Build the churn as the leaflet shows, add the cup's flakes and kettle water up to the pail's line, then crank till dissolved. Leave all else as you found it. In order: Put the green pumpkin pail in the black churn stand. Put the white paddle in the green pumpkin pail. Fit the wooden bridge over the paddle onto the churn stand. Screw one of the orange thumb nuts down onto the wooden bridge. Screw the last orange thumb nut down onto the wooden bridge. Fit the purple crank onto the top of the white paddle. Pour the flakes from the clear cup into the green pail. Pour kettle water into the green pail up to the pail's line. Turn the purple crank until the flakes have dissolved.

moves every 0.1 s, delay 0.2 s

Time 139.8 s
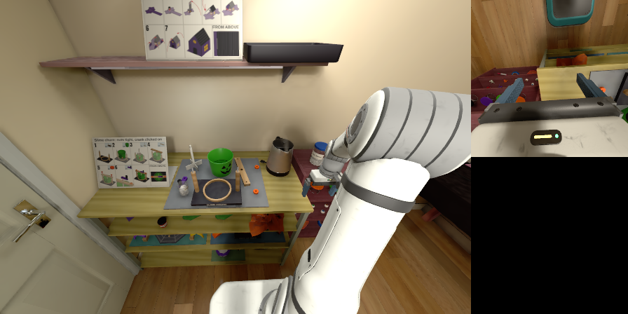C538 R592638359500600501400500496110e556524292

hold
B503500500
B511500500
B521500500
B530500500
B538500500
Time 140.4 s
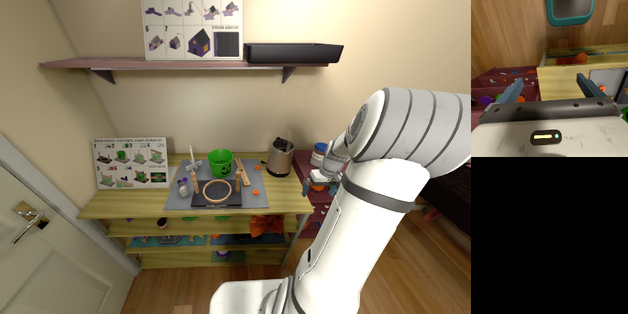C538 R592637359500600501400500496110e556524292

B544500500
B547500500
B547500500
B544500500
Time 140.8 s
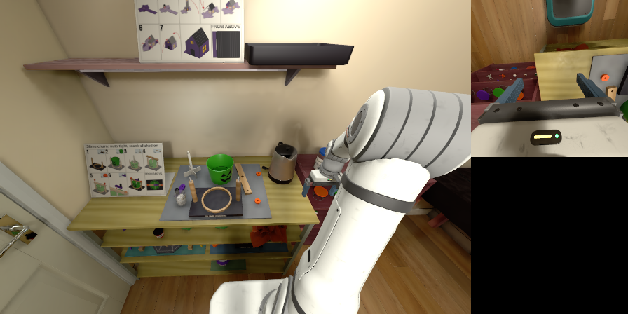C538 R592638359500600501400500496110e556524289

B538500500
B530500500
B520500500
hold
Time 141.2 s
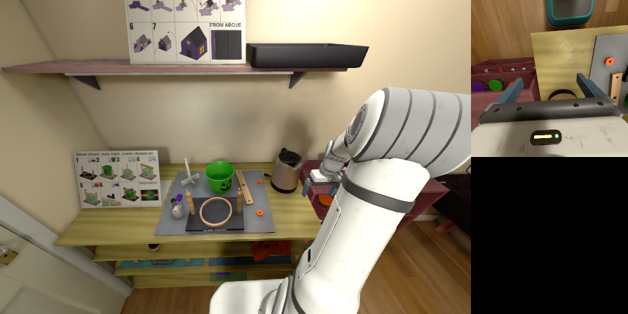C538 R592638359500600500400500496110e556524291

hold
hold
hold
hold
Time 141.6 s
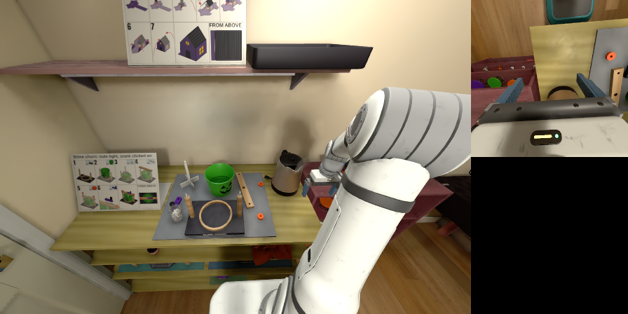C538 R592637359500600501400500496110e556524292

hold
hold
hold
R494500502500497500460
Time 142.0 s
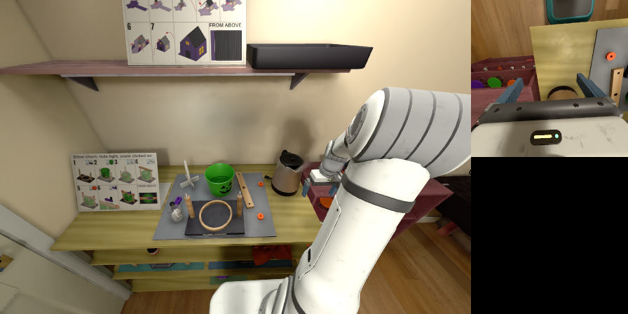C538 R592638359500600501400500496110e556524292

R487500504500492500460
R474501508500484499460
R462502511500477499460
R450502515500470499460
R443502517501465499460
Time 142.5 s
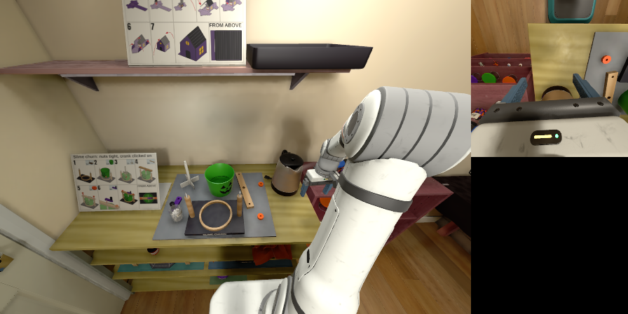C538 R584638361501600500402501480086e552524292

R439502518501463499460
R438502518501463499500
R438502519501463499500
R438503519502463500500
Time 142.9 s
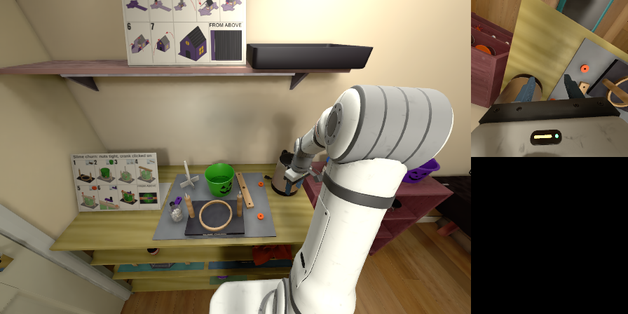C538 R561639368502600502423503436050e544524294

R438503519502463500500
R438502519502463500500
R438502519501463500500
R437502519501463501500
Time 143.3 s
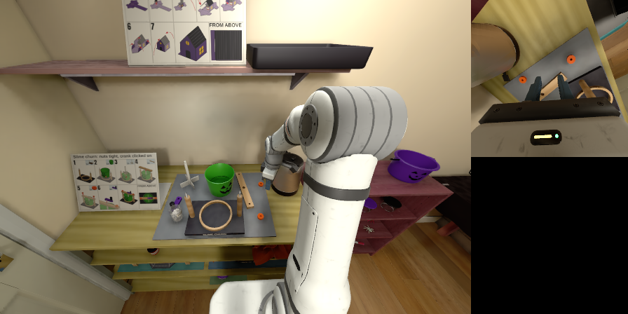C538 R535640375502600505466506406032e537525298

R437502519502462501500
R438502519502463501500
R445502517502467501500
R453502514501472501500
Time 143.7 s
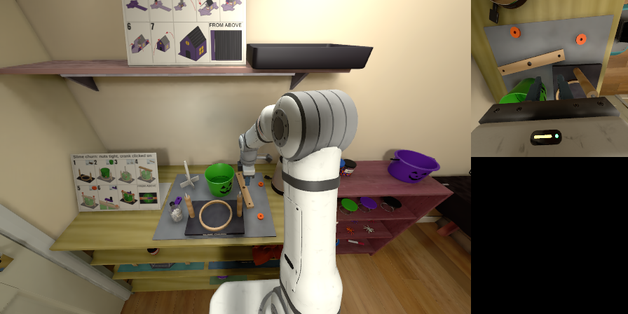C538 R510641383499600508518508402032e527529305

R467501510501480501500
R479501507501488501500
R491500503500495501500
hold
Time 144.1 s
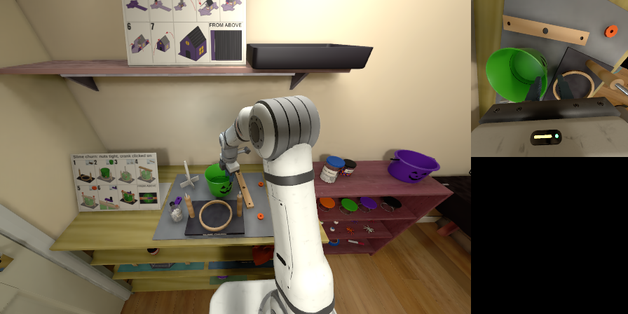C538 R492642388496600508551509415032e522532310

hold
hold
hold
R499505503
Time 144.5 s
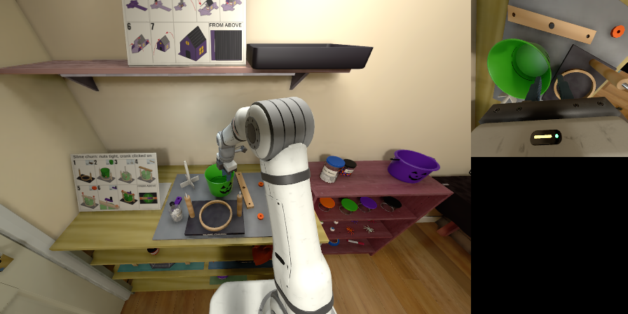C538 R491641388495600508553509416032e521532310

R498511505
R497518505
R498522503
R499524501
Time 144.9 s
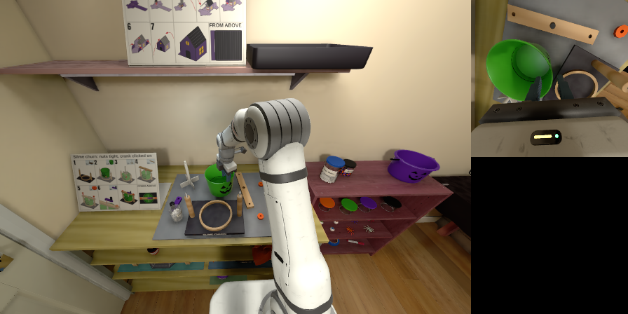C538 R490647390495600508553509416032e520534313

R500524501
R500519500
R500513500
R500506500
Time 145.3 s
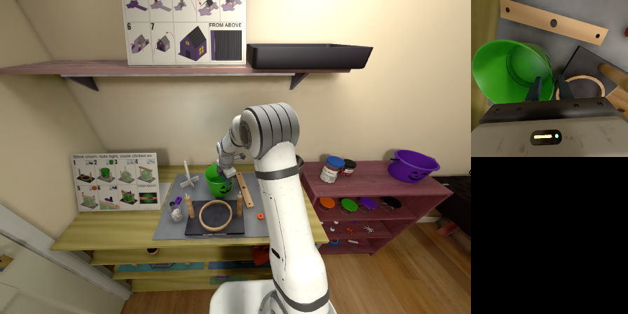C538 R490655390495600508553509416032e519538317

hold
hold
R500500499500499500497
hold
hold
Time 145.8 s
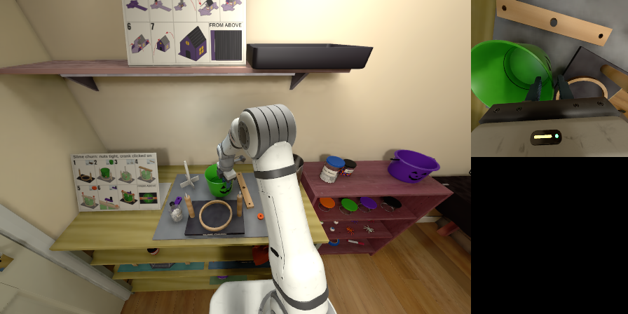C538 R490657390495600508553509416032e518538318

R500499500500500500497
hold
R500499500500500500497
R500500500
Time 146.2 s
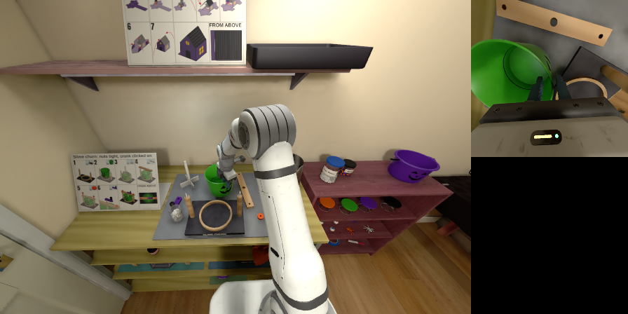C538 R490657390495600508554509416026e518538318

R500500500500500500497
hold
R500500500500500500497
hold
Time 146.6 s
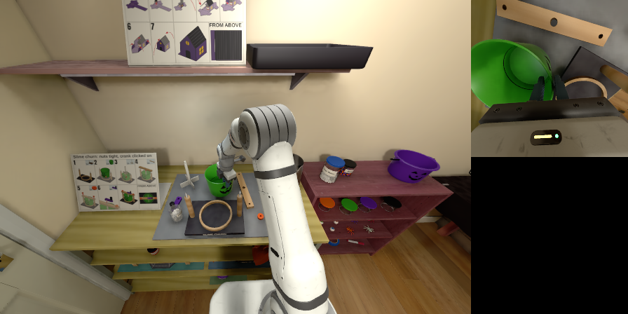C538 R490657390495600508554509416020e518538318

R500500500500500500497
hold
R500499500500500500497
hold
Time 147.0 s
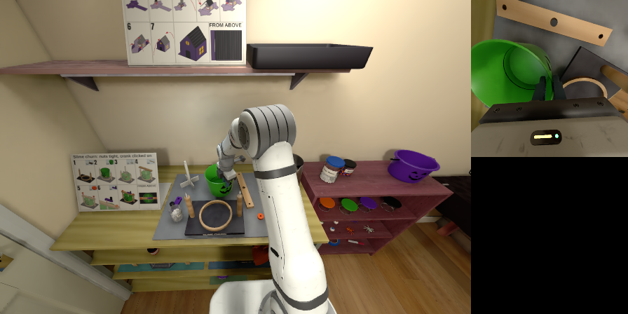C538 R490657390495600508554509416014e518538318

R500500500500500500497
hold
R500500500500500500497
hold
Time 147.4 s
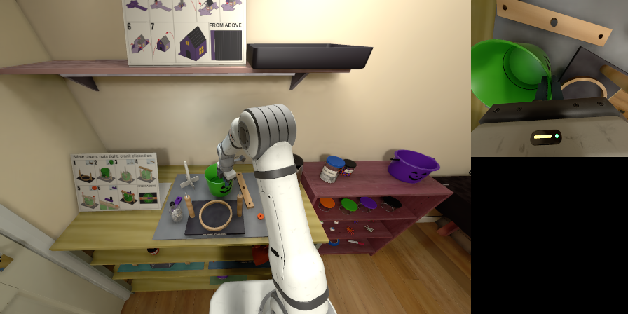C538 R490657390495600508554509416007e518538318

hold
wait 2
R500495499
R500488499
R500478500
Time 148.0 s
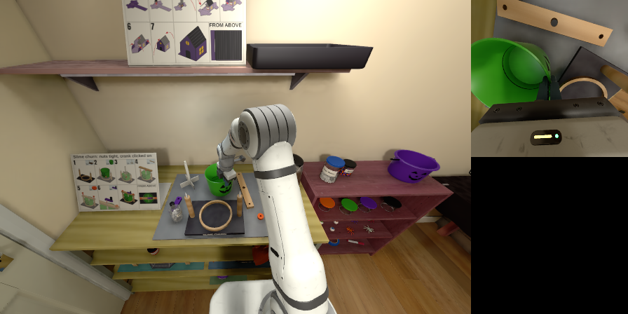C538 R490657390495600508554509416002e518538318

R500471498501501500500
R497473486501505500500
R494482470500510500500
R490491456500514500500
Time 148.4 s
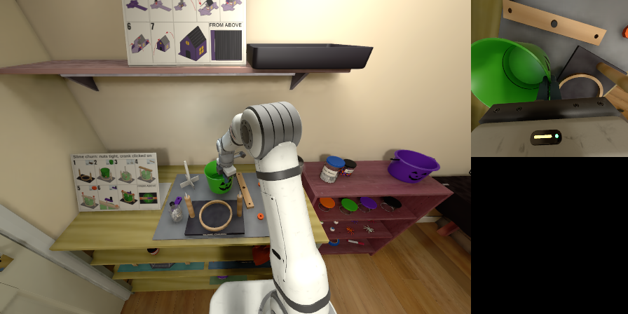C538 R490648389495600508553510416002e520534312

R488497448500517500500
R488500443500519500500
R488500442500519500500
R488500443500519500500
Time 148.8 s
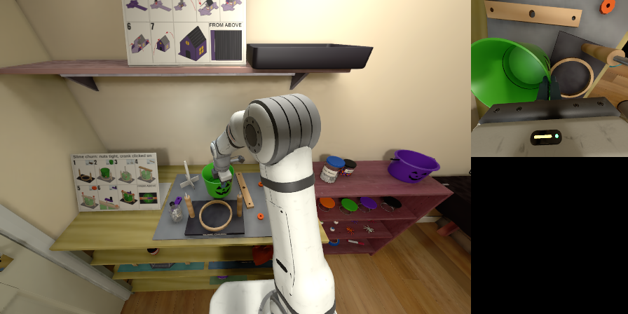C538 R485644371497600509534510406002e520527298

R488500445500518500500
R489501452500516501500
R491500460500514501500
R494500472500510500500
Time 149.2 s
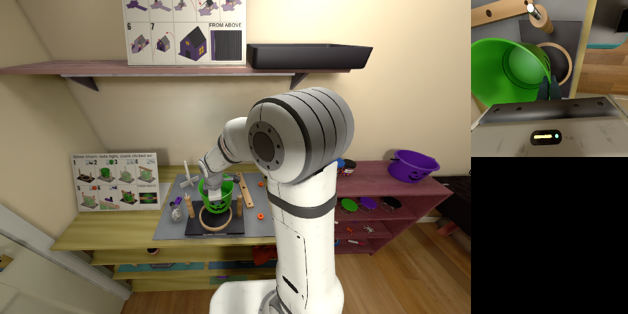C538 R481645348500600510508510401002e522522285

R496500483500506500500
R498500492
hold
hold
